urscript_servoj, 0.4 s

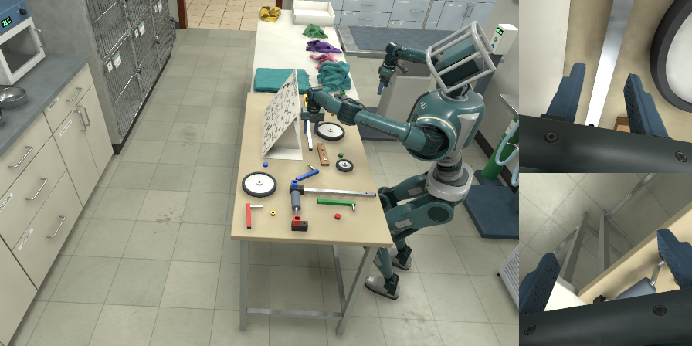R joints 95 71 -75 121 -78 106 -127, 362 -301 995, 0 1 -100, 2 100 0, 95. L joints 98 12 -114 59 -71 75 -17, 580 88 859, 0 0 -100, -87 -50 0, 39. Torso joints 328. Base. Camera 32 1521 1882, 38 -65 -66, -85 -53 4
servoj([1.6589, 1.2372, -1.3169, 2.1066, -1.3615, 1.8426, -2.2166]) # right
rq_move(34) # right
servoj([1.7087, 0.2071, -1.9874, 1.0358, -1.2466, 1.3155, -0.2888]) # left
rq_move(164) # left
set_torso([0.328])
set_base([0.000, 0.000, 0.0000])

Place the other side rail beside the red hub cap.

servoj([1.6694, 0.2008, -1.9983, 1.0253, -1.2654, 1.2800, -0.2881]) # left
